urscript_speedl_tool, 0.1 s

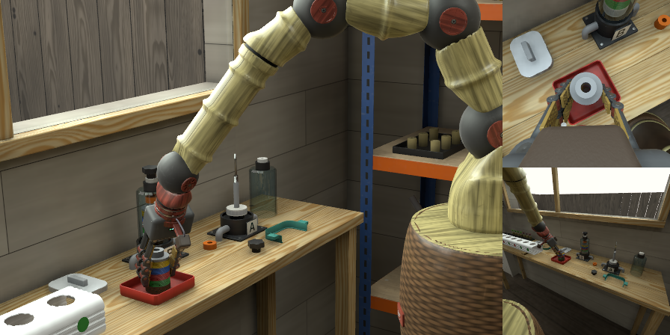R -214 646 1632, -23 89 40, 87 0 49, 52. Base. Camera 695, -1 25 97, 100 2 0

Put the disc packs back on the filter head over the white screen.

speedl(in_tool([0.031, -0.004, -0.044, 0.00, 0.00, 0.00]), a=5)
rq_move(177)
set_base([0.000, 0.000, 0.00])
